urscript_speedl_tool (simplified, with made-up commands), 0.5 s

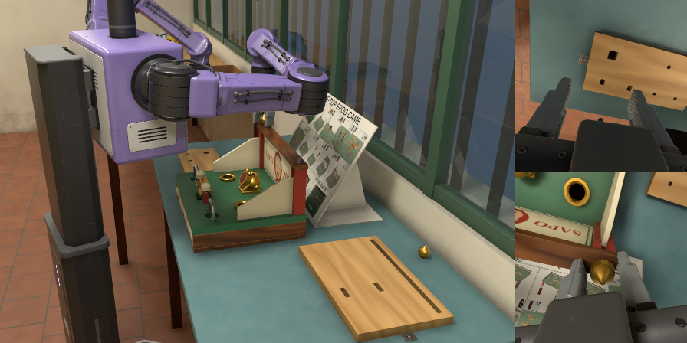R 18 436 1438, 0 100 0, -66 0 75, 38. L -188 482 1710, 0 100 0, 32 0 -95, 69. Base. Camera 653, 0 38 92, 100 0 0

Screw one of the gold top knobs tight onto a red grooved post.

right: speedl(in_tool([-0.002, -0.004, 0.001, -0.01, 0.01, -1.49]), a=5)
right: rq_move(151)
left: speedl(in_tool([0.000, 0.000, 0.000, 0.00, 0.00, 0.00]), a=5)
left: rq_move(68)
set_base([0.000, 0.000, 0.000])
